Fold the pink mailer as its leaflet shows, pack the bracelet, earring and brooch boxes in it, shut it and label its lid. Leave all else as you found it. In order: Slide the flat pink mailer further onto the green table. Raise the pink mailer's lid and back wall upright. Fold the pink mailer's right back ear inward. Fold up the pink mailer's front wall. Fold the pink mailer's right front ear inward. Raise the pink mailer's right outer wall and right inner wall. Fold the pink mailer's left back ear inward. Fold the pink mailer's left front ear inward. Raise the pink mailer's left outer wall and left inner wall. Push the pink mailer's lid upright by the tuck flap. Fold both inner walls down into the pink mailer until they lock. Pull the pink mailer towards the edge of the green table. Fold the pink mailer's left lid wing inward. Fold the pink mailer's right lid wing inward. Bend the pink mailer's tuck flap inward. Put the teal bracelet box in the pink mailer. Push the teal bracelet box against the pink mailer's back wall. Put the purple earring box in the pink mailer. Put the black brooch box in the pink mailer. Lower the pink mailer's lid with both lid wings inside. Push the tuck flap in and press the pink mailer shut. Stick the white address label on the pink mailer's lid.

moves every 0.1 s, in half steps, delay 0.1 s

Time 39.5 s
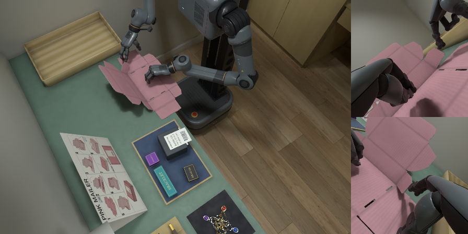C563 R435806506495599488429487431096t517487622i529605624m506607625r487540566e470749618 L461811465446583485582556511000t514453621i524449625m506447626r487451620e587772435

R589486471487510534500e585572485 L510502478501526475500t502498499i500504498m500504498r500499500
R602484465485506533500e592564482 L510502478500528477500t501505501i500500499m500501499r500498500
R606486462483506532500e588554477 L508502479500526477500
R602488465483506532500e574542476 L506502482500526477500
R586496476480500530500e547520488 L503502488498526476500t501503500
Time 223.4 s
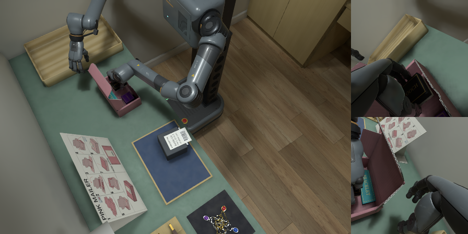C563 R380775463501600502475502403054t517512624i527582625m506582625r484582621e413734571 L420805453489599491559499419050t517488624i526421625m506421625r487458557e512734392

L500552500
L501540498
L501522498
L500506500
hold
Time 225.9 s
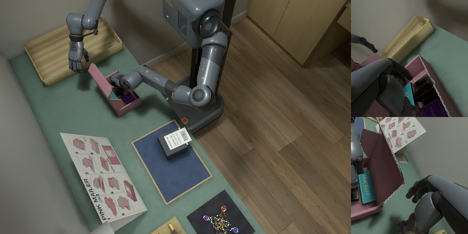C563 R380775463501600502475502403054t517512624i527582625m506582625r484582621e413734571 L428795440479598500570515430062t517493624i527414625m506414625r487460566e531730385

L551438425522474518500
L550438427522474518500
L548438426520474517500
L545438424521472515500
L539440421521472512500
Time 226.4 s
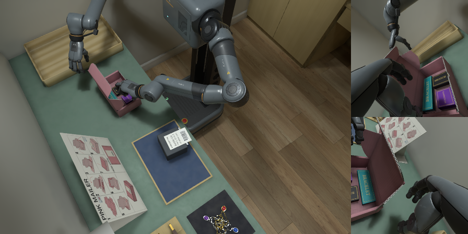C563 R380775463501600502475502403054t517512624i527582625m506582625r484582621e413734571 L440778420462592512581539455062t517493624i527414625m506414625r487460566e560714385

R507500488 L511452425512472503500
R521500464 L472472433501474487500
R523500458 L447488436496474475500
R511502477 L438490436496474472500
R503502495 L440492448494476471500
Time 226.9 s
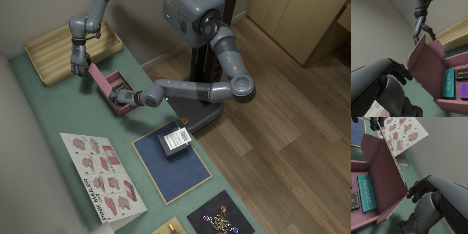C563 R384775456501600502475502403054t517512624i527582625m506582625r484582621e412736566 L434771401472596505593529479062t517493624i527414625m506414625r487460566e557713384

L446496470492478470500
R501498503 L453510505496480467500
L459528546497484466500
L473530554497490473500
L487514530498496487500
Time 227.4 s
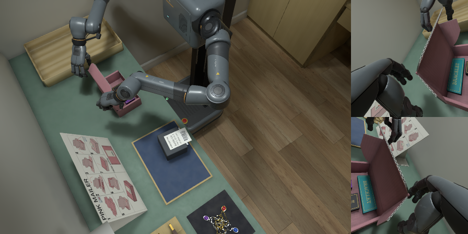C563 R384775457501600502475502403054t517512624i527582625m506582625r484582621e412736566 L423775404501600500600499494062t517493624i527414625m506414625r487460566e535720383

hold
hold
hold
hold
hold
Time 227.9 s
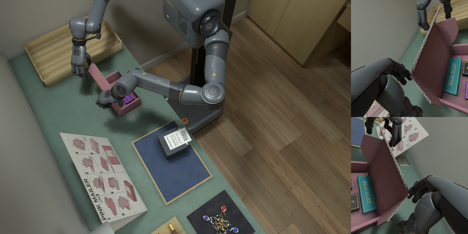C563 R384775456501600502475502403054t517512624i527582625m506582625r484582621e412736566 L423775405502600499600498494062t517493624i527414625m506414625r487460566e534721383

L499502502
R500500500
hold
hold
hold
R516500481502490501500 L487500522500510500500t500496500i500504500m500504500
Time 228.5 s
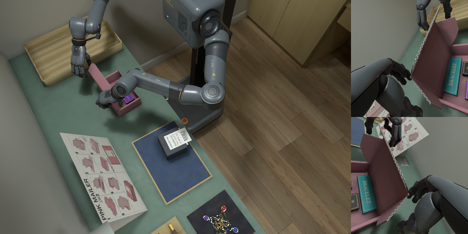C563 R384775457501600502475502403054t517512624i527582625m506582625r484582621e412736566 L422775405502600499600498494062t517493624i527414625m506414625r487460566e534721383

R531500463502480501500 L475500543500518500500i500501500m500502500
R532500461500482500500 L473500542500518500500t500499500i500501500m500502500
R527500470498486499500 L480500534500514500500t500499500i500501500m500501500
R534504490496486500500 L499504534501514503500t501495500i500503500m500503500r500500499
R542510508493486500500 L518508536502514508500t501489500i500505500m500505499r500500497e518500497
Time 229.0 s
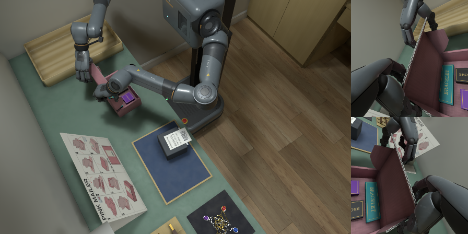C563 R392775449500600501490501400056t516510624i527582625m506582625r484582621e411737560 L417776415501600499598499479057t516491624i527417625m506418625r487460566e527723384

R544518524490490501500t501502500 L535516535503510511500t501489500m500505499
R544524528487494502500t502503500 L541524533505506512500t501500500i500499500m500499500r500500502
R539532528487500499500i500498500m500499500r500496500 L541534529505502512500t502503500
R533536526487504499500t501507500i500496500m500498500r501494500 L537538524505498512500t502504500
R529542526488506500500t500509500i500494500m500497500 L533542522504494514500
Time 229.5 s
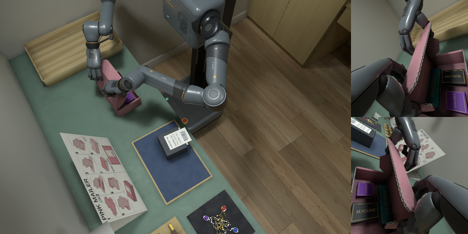C563 R403782455499599490494490401054t517510624i527581625m506581625r485579621e417742573 L427782423490599502596511474055t516490624i527417625m506419625r487460567e539727384

R525546524487508502500t500510499m500497499r500497500 L529544517502492513500m500499500
R518546520487512502500t500507500r500497500 L526546511503488511500t501499500i500500499
R510546518488514500500t500503500 L520544505503486511500t501498500
R502538517491512499500t500501500i500497500 L516534496504486509500t500496500i500501500m500502500r500500499
R496528519496510500500t501500500i500498500m500500501 L513524489501488505500t500492500i500503501m500504500r500500498
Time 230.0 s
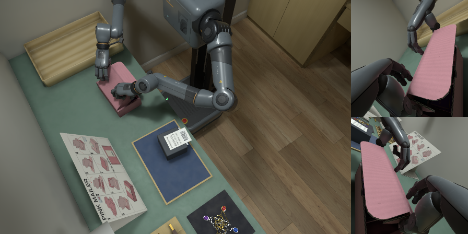C563 R407792460497598478484478404048t516515624i527580625m506578624r485574621e427750582 L433793426479598503597522485056t517491624i527417624m506418625r487460567e550739388

R496518511499508502500t501500500 L507514492501492503500t500488499i500505500m500505499r500500497
R497510505t501499500i500498500 Lt500495500i500503500m500502500r500500497
Rm500501500 Lt500496500i500505500m500503500r500500497
Lt501498500r500500497
R498498503504500498500 Lt501499500
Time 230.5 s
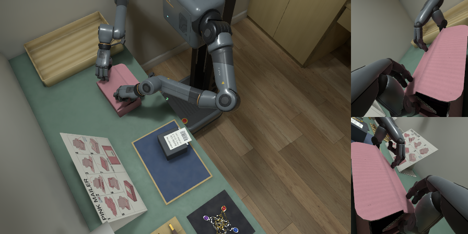C563 R406794462495597477481477405050t516513624i527581625m506579625r485574621e429751584 L434794425477597503597523489045t517484624i527420625m506424624r487460562e552741389

R502476513516502496500 Li500503500r500499499
R505452519526506495500i500497500m500499500r500499500 Lt501500500m500499500r500499500
R507452516530514492500t500498500i500502500m500503500r499508500 Li500502500r500499501
R509464508528520491500 Lr500500502
R510468503527524493500 Lr500500502
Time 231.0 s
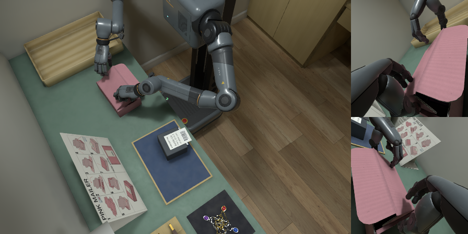C563 R408784466501600499471499404052t517512624i527580625m506581625r484580621e422745579 L434794425477597503597523489046t517484624i527420625m506424624r487459562e552741389

R511472502526526492500 Lr500501502
R521480492516528496500i500501500 Lt500501500
R531488479507532500500e489512456 Lr500500501
R538494471499534502500 Lr500500501
R542498469495536504500
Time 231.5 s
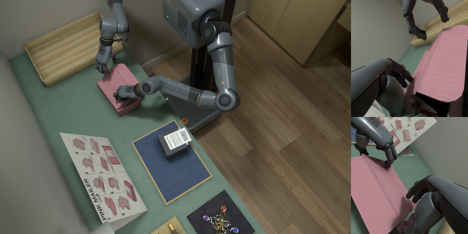C563 R415780463506599510445511417054t517511624i527582625m506582625r484582621e418747567 L434794425477597503597523489047t517485624i527420625m506423624r487460564e552741389

R544500468494536506500
R545500466494534506500
R544506468494534506500
R540514472494532506500
R525528482495520504500
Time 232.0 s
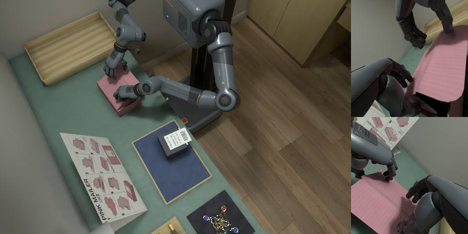C563 R427781454502600503420503440054t517511624i527582625m506582625r484582621e421757552 L434794425477597503597523489047t517485624i527420625m506423624r487460565e552741389

R510536494496506502500 L501496498498502499500
R502526501 L494474490496514491500
L483452478496526484500t500502500i500499500m500496500r500500502
L451464469494530478500t500503500i500497500m500495500
L439488473495522481500
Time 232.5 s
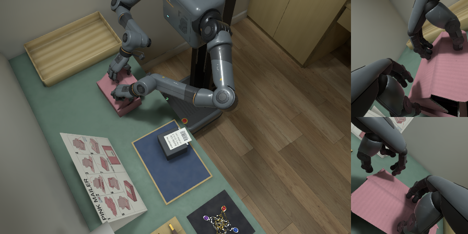C563 R428786453501600501419501442054t517511624i527582625m506582625r484582621e423759552 L430788420488599502595512473050t517487624i527420625m506420624r487460566e542727384

R497502501 L463496488499510490500m500498500
L492500498499502497500
hold
Rt500501500
hold
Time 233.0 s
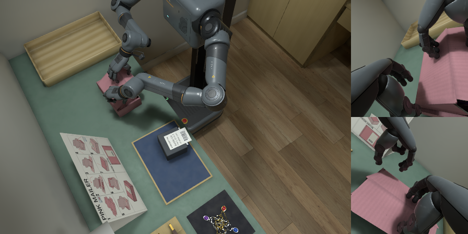C563 R428786453501600501419502442054t517511624i527582625m506582625r484582621e423759552 L425788419492600501594508468053t517488624i527419625m506418624r487460567e535725384

hold
L483504497499506497500
R500498500 L463506497498514492500
Rt500501500 L449506496497520489500
L446510496495520488500
